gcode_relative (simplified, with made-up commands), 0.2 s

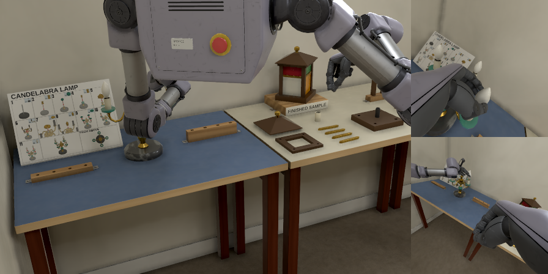R 395 -256 376, -21 25 -94, 66 75 5, 0, tips 15 41 124, 21 52 125, 5 49 125, -12 41 60, -27 39 55. L 595 395 303, 86 -7 -51, -7 -100 2, 25, tips 14 -27 124, 22 -67 125, 5 -67 125, -12 -43 55, -28 -40 51. Base. Camera -1037 -350 831, 86 31 -40, 32 -95 -5

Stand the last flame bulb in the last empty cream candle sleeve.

T2 G91 G1 X0.3 Y-0.4 Z-3.1 A0.0 B0.0 C0.0 S10.4
